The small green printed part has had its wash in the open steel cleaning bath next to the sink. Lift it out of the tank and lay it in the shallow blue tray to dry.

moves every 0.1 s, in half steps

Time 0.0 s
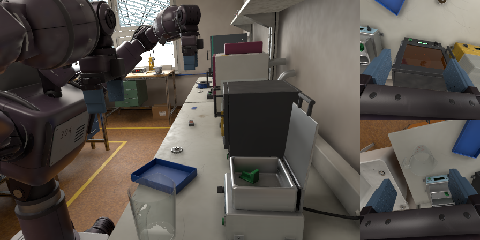C517 R455536385499600499516501599094e430505304 L508528485500600501515500599094e459498554

hold
L504506489500496500500
L510514471501490498492
L518528448501484498500
L526538427501482498483
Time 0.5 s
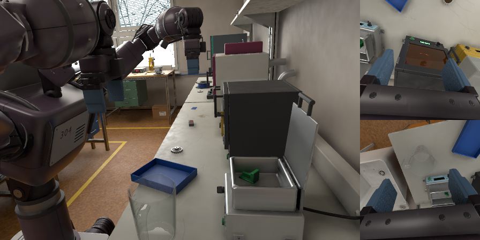C517 R455536385499600499515501599094e430505304 L510532477500600501507499600079e462497550

L531544414499478497500e547486435
L533546408500476496491e546482425
L533546408500474496500
L534548406500474496491
L535550407500472496500
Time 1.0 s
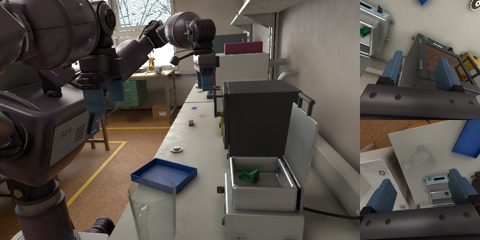C517 R455536385499600499515501599094e430506304 L519545453503600502485498599058e475494530

L534550406500472496491e541500408
L534546406500470496500
L534546406500470496495
L535550407500472496500
L535550407500472496500
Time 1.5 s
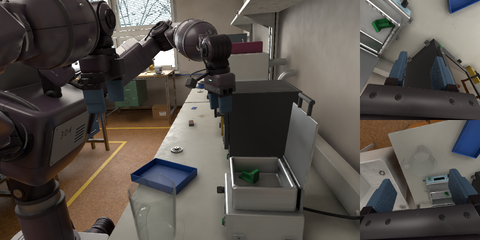C517 R455536385499600499515501599094e430505304 L528557429505600504460498592044e485497506

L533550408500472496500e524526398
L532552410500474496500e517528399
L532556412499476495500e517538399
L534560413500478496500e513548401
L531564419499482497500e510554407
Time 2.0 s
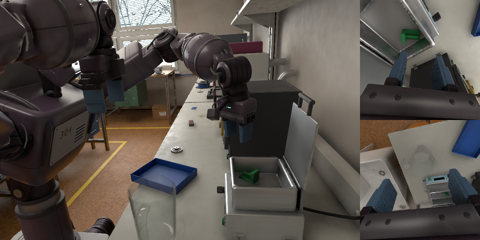C517 R455536385499600499515501599094e430505304 L536572406507600507441499581044e490506479

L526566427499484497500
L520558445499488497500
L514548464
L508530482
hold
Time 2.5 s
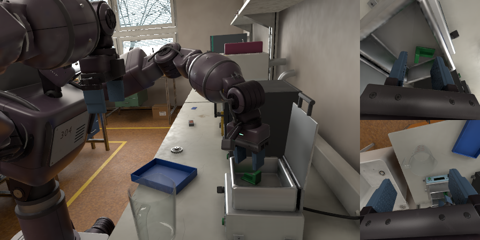C517 R455536385499600499515501599094e430505304 L539584396508599507435500576044e491518464

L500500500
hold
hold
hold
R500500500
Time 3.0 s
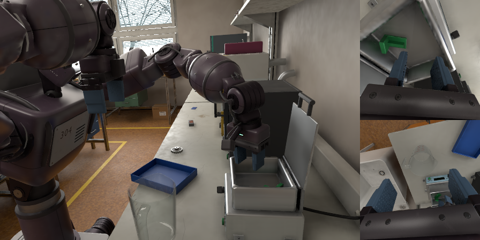C517 R455536385499600499515501599094e430506304 L539584396508599507436500576044e491518464

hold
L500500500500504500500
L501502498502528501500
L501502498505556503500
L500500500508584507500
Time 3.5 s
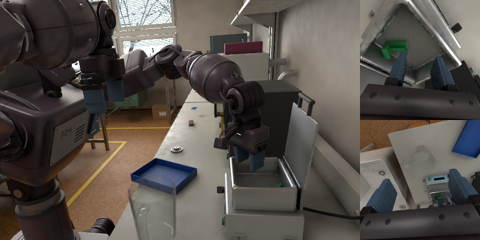C517 R455536385499600499515501599094e430505304 L539584396508599507458497591044e491519464

L499498502509602508500
L500498500508610507500e505508507
L500500500509606505493
L506502497502582501500
L512506495494556499486
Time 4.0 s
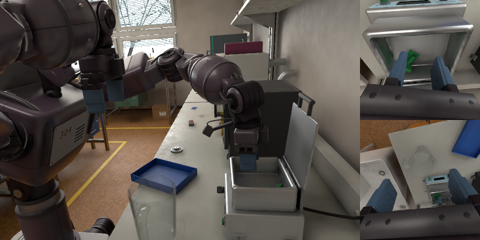C517 R455536385499600499515501599094e430505304 L540584395509600504541493591043e493522466

L517508494490540497500
L519508490490536497500
L522506490489536496500
L521506491489536496500
L519508495491532495500
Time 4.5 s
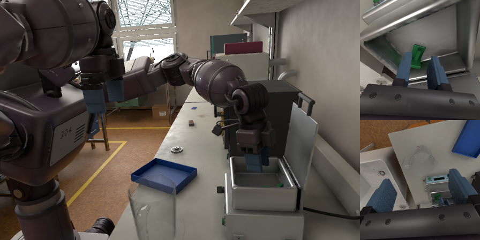C517 R455536385499600499515501599094e430505304 L545586393511599491568499573030e495526470

L516506493491528495500
L507502495494518499500
L503500499
hold
hold
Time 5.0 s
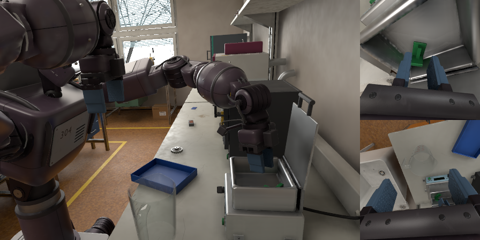C517 R455536385499600499515501599094e430505304 L547586392511598487575500566030e496529471

hold
hold
L503514495
L506530490
L511544485501500498500
L512546486
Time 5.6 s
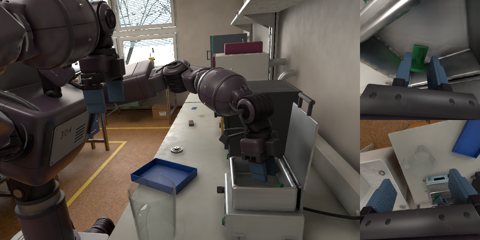C517 R455536385499600499515501599094e430506304 L548593390511598487575500566030e496532468

L509540489
L507530492500500500494
L505522496
L504518498
L501512498
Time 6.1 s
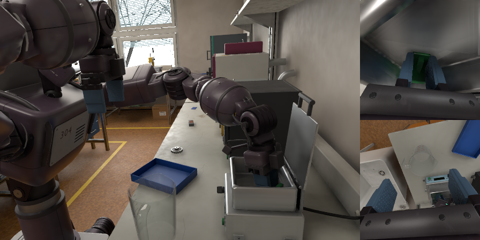C517 R455536385499600499515501599094e430505304 L550600389512598487575500566024e496538464

L500506500500500500496
hold
L500502500500500500494
hold
L500502500500500500495
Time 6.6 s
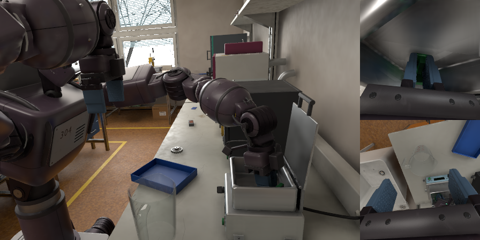C517 R455536385499600499515501599094e430505304 L550600389512598487575500566009e495538464

hold
L500502500500500500497
hold
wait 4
L499484502e499482502
L498464503
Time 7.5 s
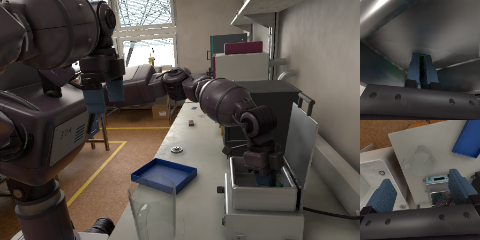C517 R455536385499600499515501599094e430506304 L550599389511599487575500566007e496538464

L497434505
L491420508
L477416524
L459430539500498500500
L440454555500496500500
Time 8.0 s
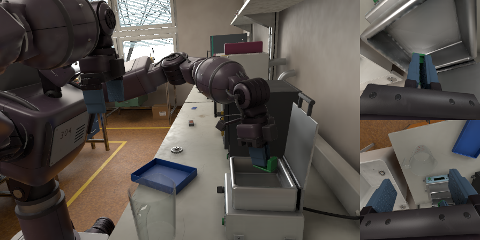C517 R455536385499600499515501599094e430506304 L545581393512598487575500566007e495524473

L422480566500494500500
L415500571501494503500e493452595
L417508572501492503500e488456588
L417514572501490503500e485464582
L417518572500490500500
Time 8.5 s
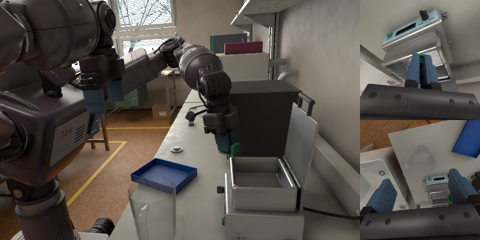C517 R455536385499600499515501599094e430506304 L524579411513598488570500571007e494512496

L416522569500490500500
L416530569501488503500
L421538568501488503500e485488558
L421542568501488503500e484490551
L421542568502488501500
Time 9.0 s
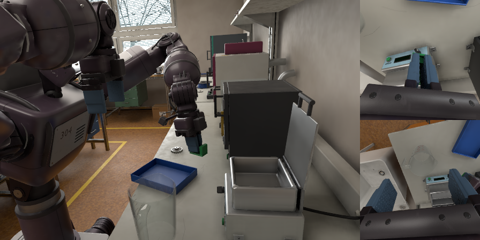C517 R455536385499600499515501599094e430506304 L504587429514598489563500578007e489508513

L422542566500490500500
L424550563500492500500
L431558559501492503500
L441566549501492503500e504526521
L451570541e509532508
